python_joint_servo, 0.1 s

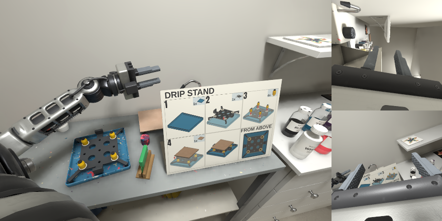R joints 102 61 -37 123 -97 76 39, 397 -179 585, 86 48 -19, 49 -87 0, 110. L joints -14 58 20 114 -52 26 17, 481 326 294, 82 -56 6, -16 -12 98, 37. Torso joints 464. Base. Head 33 38. Camera 112 47 500, 66 43 -61, 55 -84 0
right.servo_j([1.779, 1.056, -0.641, 2.150, -1.696, 1.334, 0.685])
right.gripper.move(0.110)
left.servo_j([-0.248, 1.008, 0.354, 1.996, -0.906, 0.452, 0.301])
left.gripper.move(0.037)
torso.move(0.464)
base.move(0.000, 0.000, 0.000)
head.move(0.577, 0.661)

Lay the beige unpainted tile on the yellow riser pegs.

left.servo_j([-0.334, 1.039, 0.422, 2.004, -0.630, 0.266, 0.447])
head.move(0.575, 0.659)
